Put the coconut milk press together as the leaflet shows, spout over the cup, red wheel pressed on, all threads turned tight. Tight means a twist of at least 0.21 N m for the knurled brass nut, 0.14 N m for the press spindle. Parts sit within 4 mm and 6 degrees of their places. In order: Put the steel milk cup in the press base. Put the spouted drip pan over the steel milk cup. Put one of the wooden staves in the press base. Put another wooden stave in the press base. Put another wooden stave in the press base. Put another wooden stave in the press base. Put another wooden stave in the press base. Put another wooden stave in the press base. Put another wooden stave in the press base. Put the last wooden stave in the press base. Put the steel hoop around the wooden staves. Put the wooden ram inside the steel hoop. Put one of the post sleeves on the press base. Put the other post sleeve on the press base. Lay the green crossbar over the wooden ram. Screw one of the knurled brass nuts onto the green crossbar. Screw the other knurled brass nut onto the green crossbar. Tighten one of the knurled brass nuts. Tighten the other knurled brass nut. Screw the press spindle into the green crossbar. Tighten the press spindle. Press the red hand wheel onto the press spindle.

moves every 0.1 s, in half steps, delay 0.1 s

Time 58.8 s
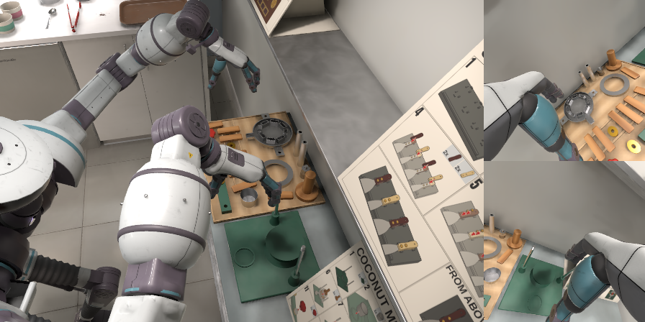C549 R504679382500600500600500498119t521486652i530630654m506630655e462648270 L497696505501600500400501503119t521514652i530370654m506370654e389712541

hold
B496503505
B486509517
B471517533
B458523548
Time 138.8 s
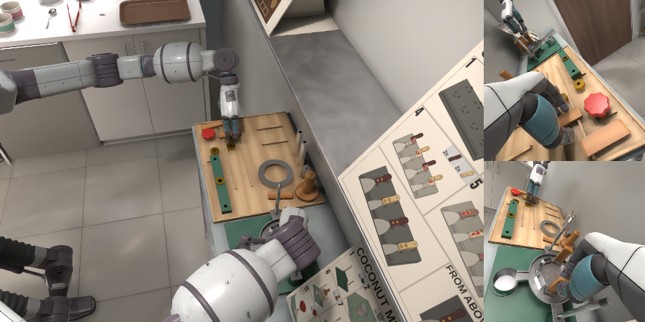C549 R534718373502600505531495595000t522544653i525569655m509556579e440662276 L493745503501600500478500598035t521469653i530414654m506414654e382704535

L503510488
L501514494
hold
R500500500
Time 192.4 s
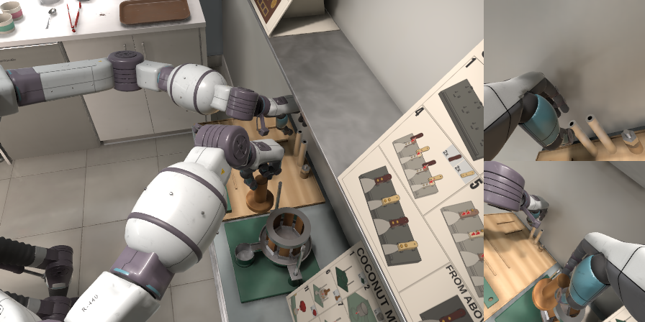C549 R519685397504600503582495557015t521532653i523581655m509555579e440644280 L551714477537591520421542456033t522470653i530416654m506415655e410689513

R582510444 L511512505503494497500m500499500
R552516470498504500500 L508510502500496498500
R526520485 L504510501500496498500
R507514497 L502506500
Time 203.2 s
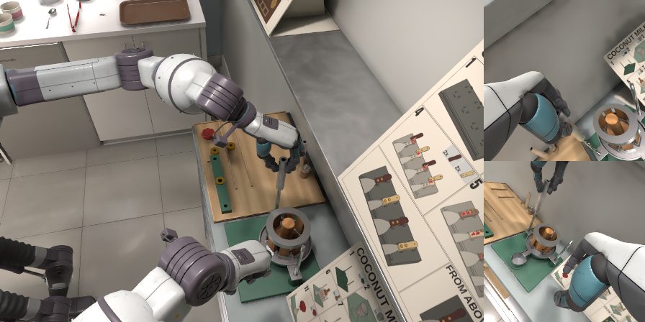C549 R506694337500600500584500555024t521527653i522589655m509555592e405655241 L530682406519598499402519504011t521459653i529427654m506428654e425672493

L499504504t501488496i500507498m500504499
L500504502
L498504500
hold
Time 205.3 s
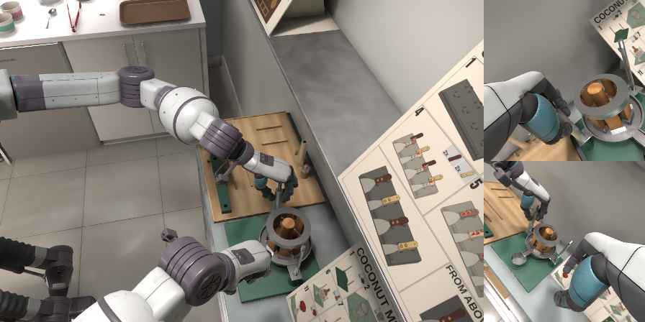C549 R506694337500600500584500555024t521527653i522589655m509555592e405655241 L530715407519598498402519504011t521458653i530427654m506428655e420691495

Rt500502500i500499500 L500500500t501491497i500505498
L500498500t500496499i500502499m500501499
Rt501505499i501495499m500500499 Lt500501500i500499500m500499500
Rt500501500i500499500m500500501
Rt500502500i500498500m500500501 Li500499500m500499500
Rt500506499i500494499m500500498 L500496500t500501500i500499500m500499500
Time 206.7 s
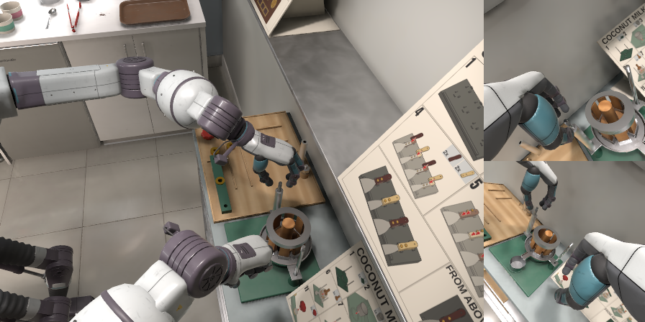C549 R507694341501600501585499553018t521531653i523585655m508554593e408655243 L530696408519598498402519504033t521469653i530415654m505415655e422681496

R537492629504524491500e582478572 L456486599501506506500e455492582
R538488635506526491500e584478582 L440506612501506506500e437504601
R535490637507528489500e587482589 L430530612500506508500
R538490635507528487500e585482599 L428548605500508508500
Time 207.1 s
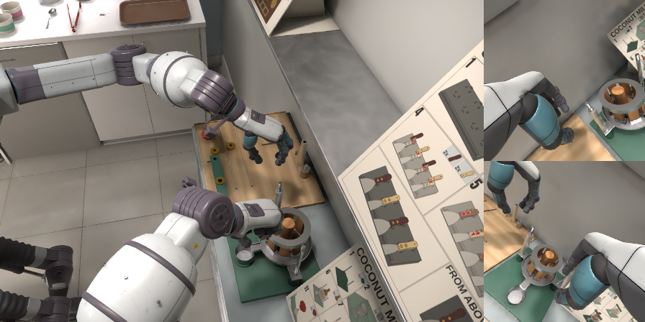C549 R515692366506600504592493539018t521531653i523585655m508554593e424651257 L521693425516599499402516507033t521469653i530415654m505415655e414680511

R540490634507530487500e582484608 L425562598502508511500
R540492634507532487500e581486616 L423566596502508511500
R542500632507532487500 L425568596502508511500
R544508633507532487500e569498634 L425566596500508510500
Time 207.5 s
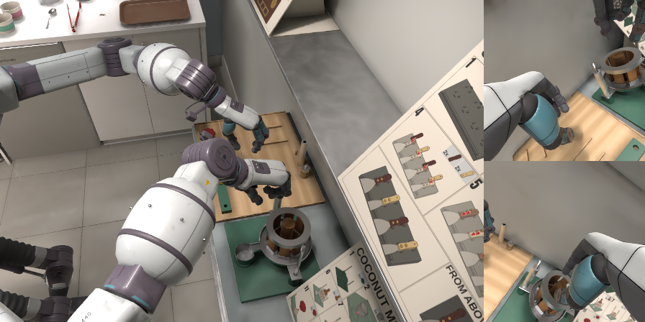C549 R522691393514599507597485518018t521531653i523585655m508554593e440648279 L506704445511599499401511513033t521469653i530415654m505415655e397686529

R547522629507532487500e561506639 L425564598500508510500
R552530628507532485500e554510645 L427556599500508508500
R553542622507530487500e547526650 L429552599502506509500
R555548621505530487500e537530656 L436544592502506509500
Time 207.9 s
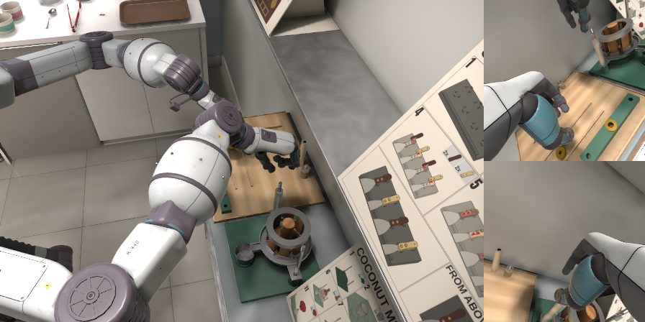C549 R532694420523597508597477496018t521531653i523585655m508554593e453649307 L491716465505600500402505518033t521469653i530415654m505415655e376689544

R558546619505530487500e527530664 L453526574501504506500
R556554619505530487500e515536665 L466518552
R556554617507528487500e504542669 L484508527
R557556613507526489500e491546672
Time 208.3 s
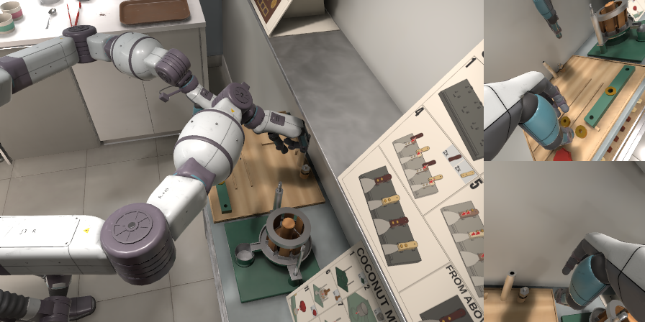C549 R543704444531595506592471475019t521531653i523585655m508554593e458655339 L480723481501600500402501521033t521469653i530415654m505415655e361689552

R551552601505522489500e480544664 L500502500500502502500
R545546586504518491500e471542641
R529536556502510492500e476532599 L500498500500500500500
R516530530501506494500e482524555
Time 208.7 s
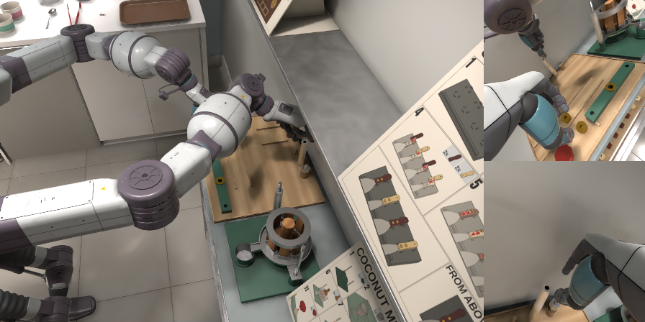C549 R554714465537593504585468459019t521531653i523585655m508554593e455664372 L479724482501600500402500522033t521469653i530415654m505415655e360688553

R507518508
hold
R503500497
hold
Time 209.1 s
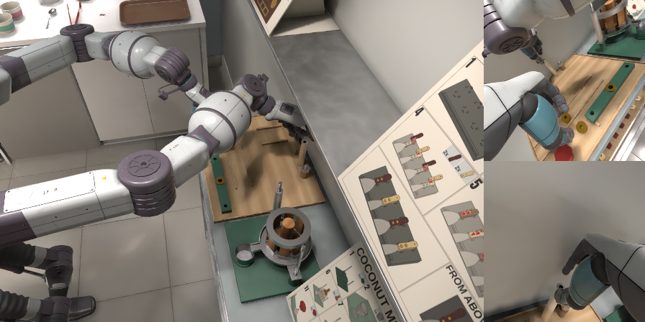C549 R556718469539592504584466457019t521531653i523585655m508554593e452667379 L479724482501600500402501522033t521469653i530415654m505415655e360688553

hold
hold
R500518500
R500534500
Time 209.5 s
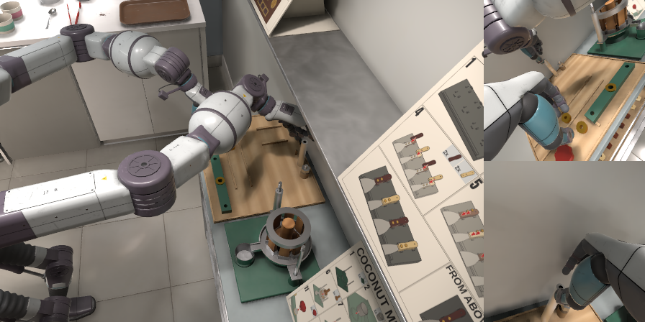C549 R556718469539592504584466457019t521531653i523585655m508554593e452667379 L479724482501600500402501522033t521469653i530415654m505415655e360688553

R500544500500500502500
R500534500e498534502
R498520502e498528500
L500500500
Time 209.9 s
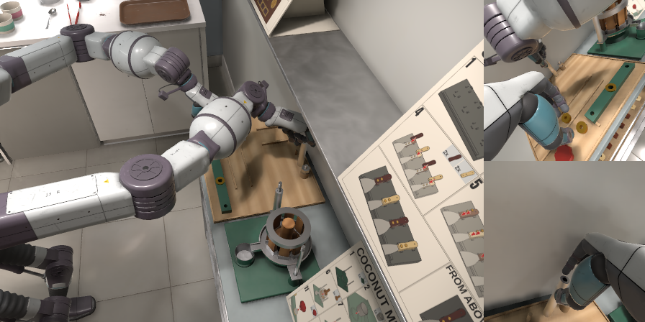C549 R556725469539592503584466457019t521531653i523585655m508554593e452672380 L479724482501600500402501522033t521469653i530415654m505415655e360688553

hold
R500498500
Rt500503500i500498500 Lt500502500i500498500m500498499
R500502500t500506500i500494500 Lt500504500i500496500m500496499
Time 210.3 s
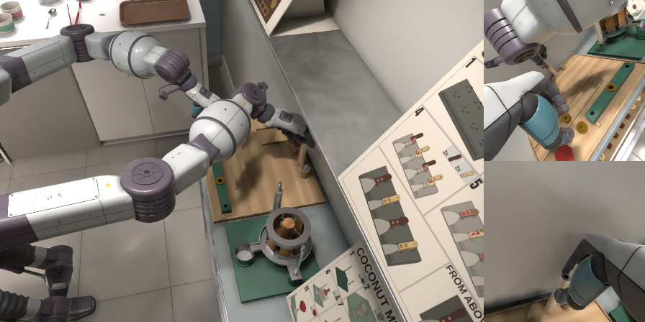C549 R556726469539592504584466457019t521531653i523585655m508554593e452674380 L479723482501600500402501522033t521469653i530415654m505415655e360688553

R500502500500500498500 Lm500496500
Rt500505500i500494500
Rt500504500i501494500
Rt500501500i501494500
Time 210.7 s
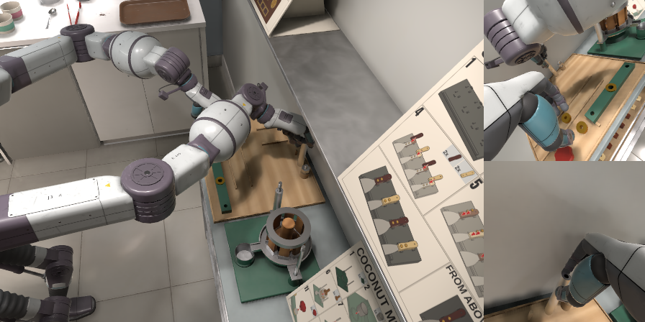C549 R556726469540592504583466457010t521537653i523580655m508554593e452674380 L479724482501600500402501522041t521472653i530411654m505411654e360688553

Rt500503499i500496499m500500499
Rt501509497i501492497m500500496
Rt501515496i502488496 L501502496
Ri502488496m500500496 L505508479500494500500
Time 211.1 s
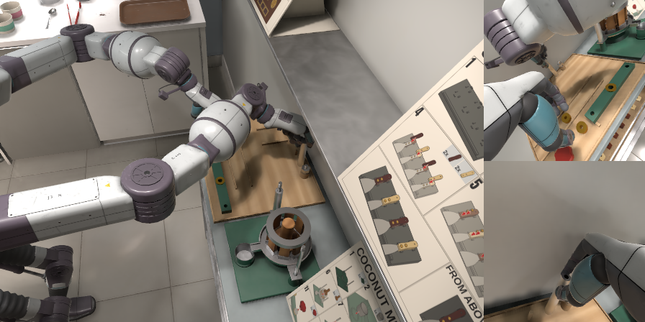C549 R556726469540592504583466457008t522537653i524576655m508555592e452674380 L479724482501600500402501522041t521473653i530411654m505411654e360688553

R500496500t501515496i502487496m500500496 L510514453502486500500
R500478498t501514496m500500496 L517524422502476498500
R501456496m500500496 L523532398502468498500
R500436490500498500500m500500496 L524536382504462499500e597538431
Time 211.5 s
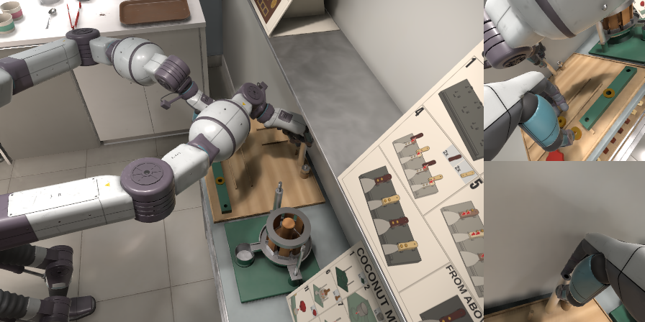C549 R556725469539592504584466457006t522539653i524576655m508555586e452673379 L481726474501600501401501513041t521473653i530411654m505411654e366692549

R498424479500494502500 L525534379504458499500e606536419
R495416450500486502500m500500496 L521530388505464497500e596532419
R489414422499478504500 L516530407505472497500e576530427
R486420395501470506500m500501497 L511526441504484499500
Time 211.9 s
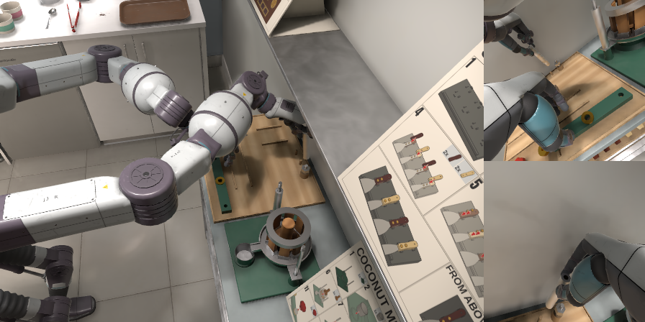C549 R555710465539592505586466461005t522539653i524575654m508555582e455666370 L486734451501600502401501486041t521473653i530411654m505411654e386699534

R483426384500466508500e513458321 L505524466502492500500
R482440377500462510500e501468320 L502516490
R480446379498460510500e486474323
R481454373500460510500e474484328
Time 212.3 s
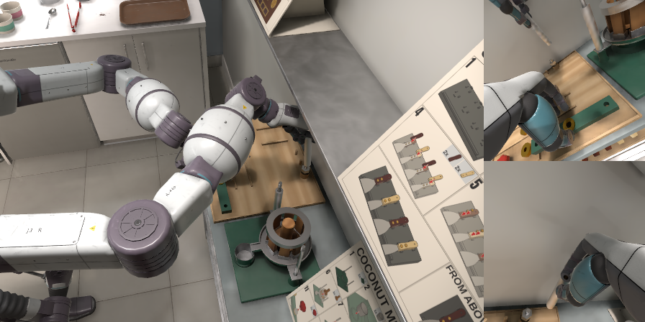C549 R552695443533593513593469481006t521539653i524575654m508556579e458657336 L488738442501600504402502478041t521473653i530411654m505411654e393703527

R481456371500458510500e466486341
R484460367500458510500e457490351
R484462369500458510500e451494362
R486464370500458510500e448498376
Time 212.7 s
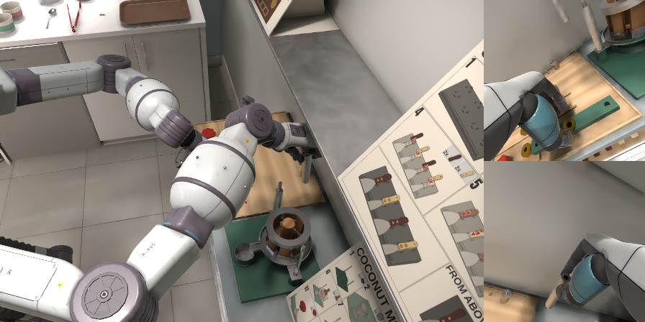C549 R548686418524595519596474509006t522539653i524575654m508556579e452654304 L488738443501600504402502478041t521473653i530411654m505411654e392702527

R487460372500458510500e448498392
R490456371500460510500
R490458371500462510500 L498502500
R489454373500464508500
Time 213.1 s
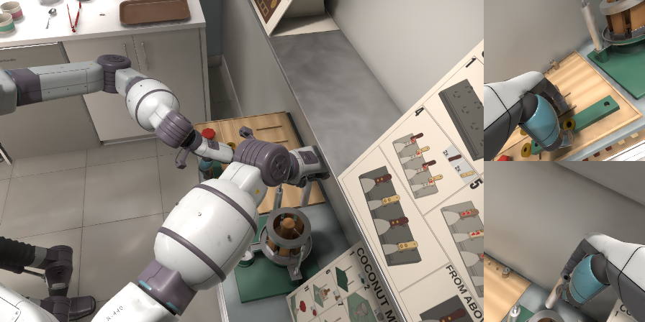C549 R545679392512597523591480536006t522539653i524575654m508556579e443654282 L488738443501600504402502478041t521473653i530411654m505411654e392703527

R490456377500466508500e466502449
R491462392501472506500e475498464
R494472415501478506500e481500475
R495490448499486504500e489498485
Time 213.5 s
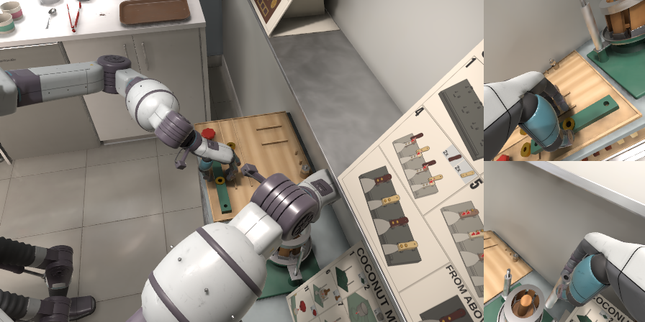C549 R542670368502597525581484556006t521539653i524575654m508556579e435655270 L488738442501600504402502478041t521473653i530411654m505411654e392703527

R498512473e495508493
R502512492e498506498
hold
hold
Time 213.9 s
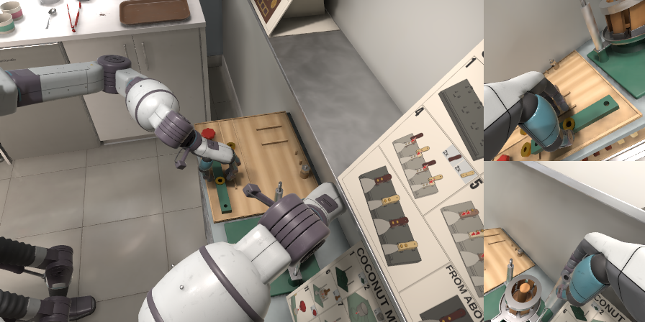C549 R542669360500597525578485561006t521539653i524575654m508556579e434655268 L488738443501600504402502478041t521473653i530411654m505411654e392703527

hold
hold
R496500499503500497500
R494502499508500493500
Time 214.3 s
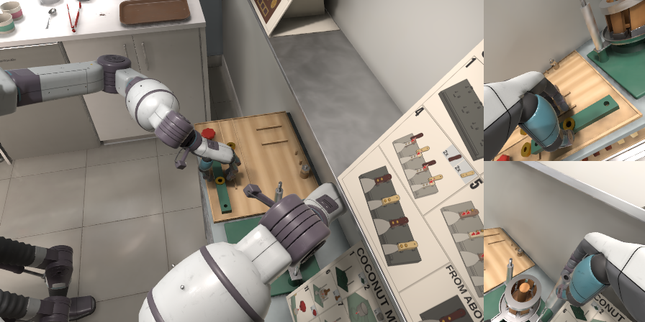C549 R542670360499597524578485561006t521539653i524575654m508556579e434655268 L488738443501600504402502478041t521473653i530411654m505411654e392703527

R495504497t503514496
R498504500
R500504502
R502510502
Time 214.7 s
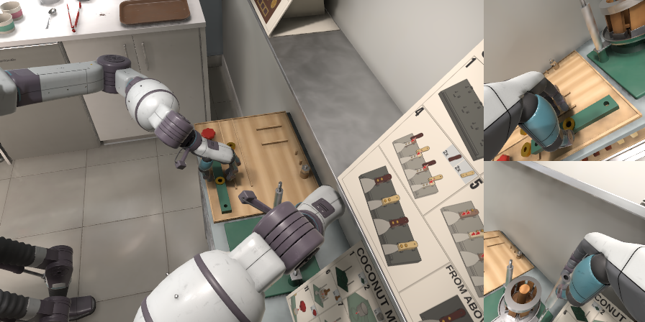C549 R541671360502596528577481560006t522539653i524575654m508556579e432657266 L488738442501600504402502478041t521473653i530411654m505411654e392703527

R500512500
R500512498
R498512498
R500512500
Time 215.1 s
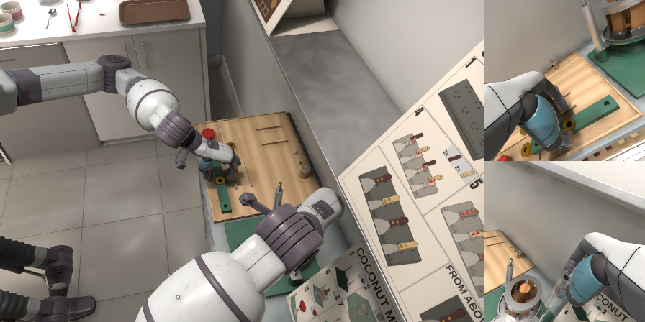C549 R541673360502596528577481560006t523539653i524575654m508556579e432658265 L488738443501600504402502478041t521473653i530411654m505411654e392703527

R500512502
R500500500
hold
Rt500513496
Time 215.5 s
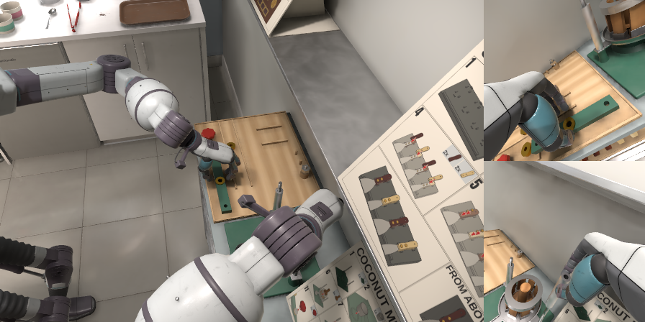C549 R541674360502596528577481560006t523539653i524575654m508556579e432659265 L487738443501600504402502478041t521473653i530411654m505411654e392703527

hold
hold
hold
R500498502
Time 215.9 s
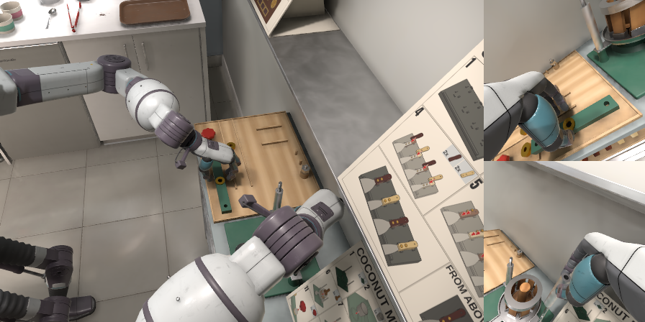C549 R541674360502596528577481560006t523539653i524575654m508556579e432659265 L488738443501600504402502478041t521473653i530411654m505411654e392703527

R502496500
R500494500498500498500
R500496502495500495500
R498498502495500493500
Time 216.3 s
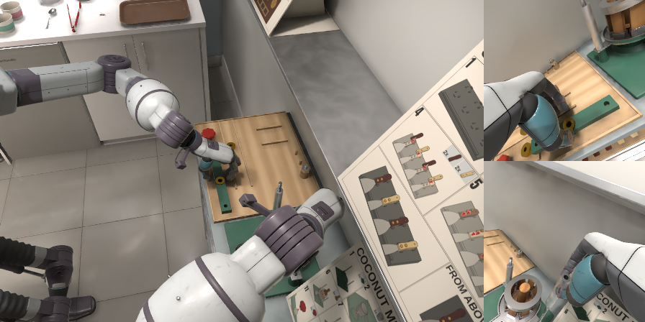C549 R541673360503596527577481560006t522539653i524575654m508556579e432658265 L488738443501600504402502478041t521473653i530411654m505411654e392703527

R500502502497500495500
R500506500
R500508500
R500510498
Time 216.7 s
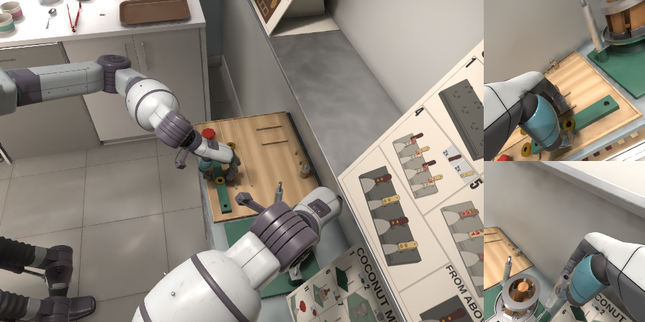C549 R541673360506597525577480561006t522539653i524575654m508556579e431658265 L488738443501600504402502478041t521473653i530411654m505411654e392703527

R500512500
R500512500
R500512500
R500510500
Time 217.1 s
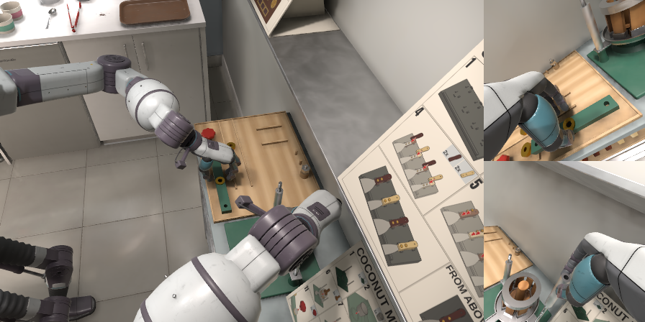C549 R541676360506597525577480561006t522539653i524575654m508556579e431659265 L488738443501600504402502478041t521473653i530411654m505411654e392703527

R500512500
R500512500
R500512500
R500510500
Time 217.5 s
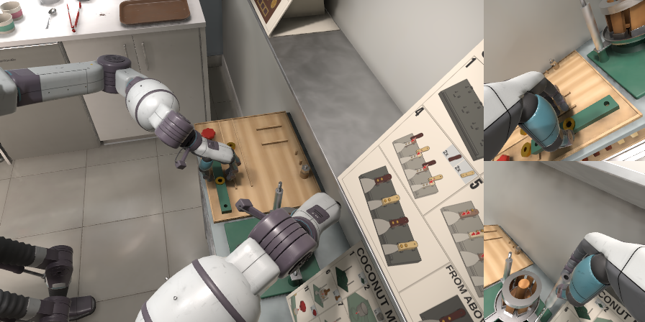C549 R541678360506597525577480561006t522540653i524575654m508556579e431660264 L488738443501600504402502478041t521473653i530411654m505411654e392703527

R500498500
hold
R502500500
hold
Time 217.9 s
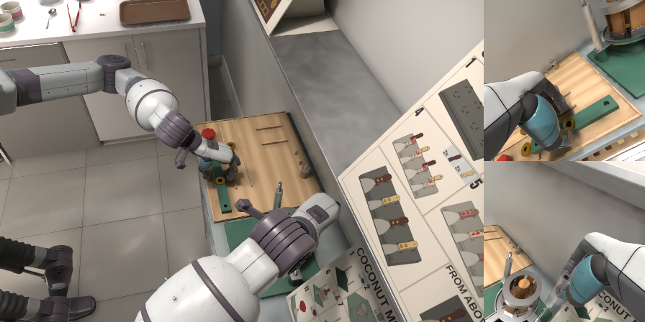C549 R541678360506597525577480561005t522540653i524575654m508556579e431661264 L488738443501600504402502478041t521473653i530411654m505411654e392703527

hold
hold
R500498500
R500496500
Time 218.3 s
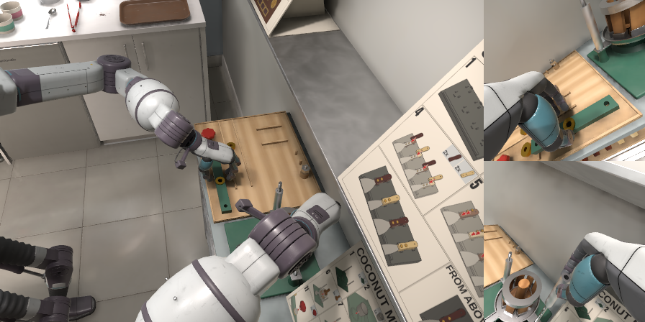C549 R541678360506597525577480561005t522540653i524575654m508556579e431661264 L488738443501600504402502478041t521473653i530411654m505411654e392703527

R500494500
R498496500500500502500
R498500500
R500504500
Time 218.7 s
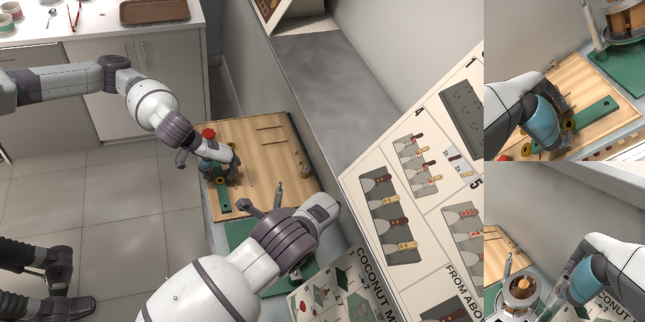C549 R541677360505597525577480561005t522540653i524575654m508556579e431660264 L488738443501600504402502478041t521473653i530411654m505411654e392703527

R500506498
R500508498
R500510500
hold
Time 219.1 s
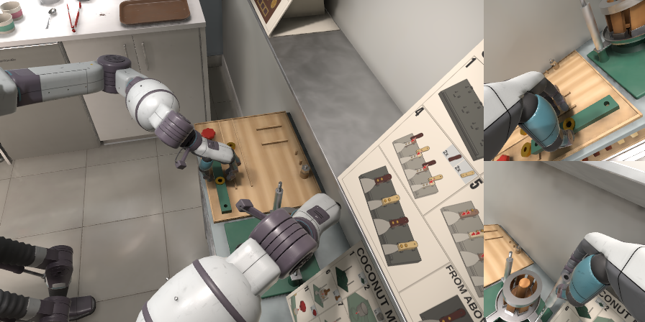C549 R541679360505597525577481561005t522540653i524575654m508556579e431661264 L488738443501600504402502478041t521473653i530411654m505411654e392703527

hold
hold
R500520500 L500518500
R500544500502500500500 L502534502
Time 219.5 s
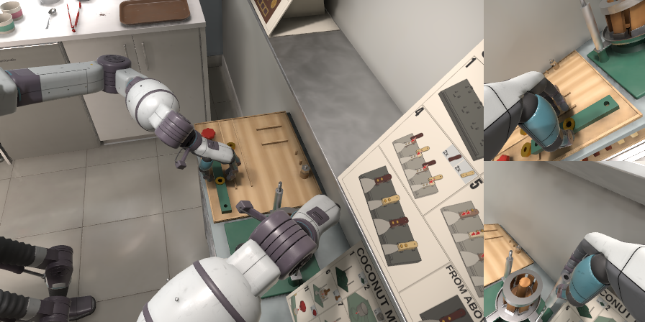C549 R541680360505597525577481561005t522540653i524575654m508556579e431661264 L488738443501600504402502478041t521473653i530411654m505411654e392703527

R502568498 L502544502
R502574498e493522492 L502534500
R500576500 L500522500
R498576502
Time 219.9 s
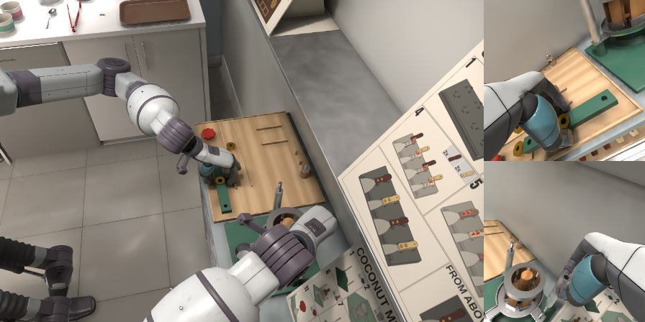C549 R542691360504597526577480561005t522540653i524575654m508556579e430666263 L488745443501600504402502478041t521473653i530411654m505411654e391706527

R498576500
R500574500
R502558500
R500540500e500508500
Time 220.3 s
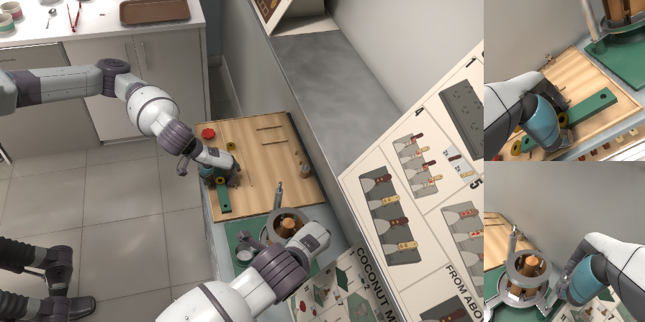C549 R541706360505597526577480561005t522540653i524575654m508556579e429671262 L488746443501600504402502478041t521473653i530411654m505411654e391707527

R500516500500500500500
R498504500
hold
hold
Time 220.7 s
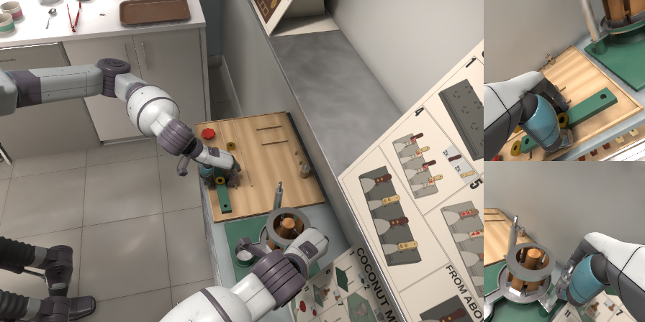C549 R541712360504597526577480561005t522540653i524575654m508556579e429673262 L488746443501600504402502478041t521473653i530411654m505411654e391707527

Rt500510498i501491498 L500502498t501498500i500501500m500502500
R500498500t500503499i500497499 L500504498t501495500i500504500m500505500
Rt500499500i500500499
R500498500i500501500 L500502500500500498500i500504500m500505500
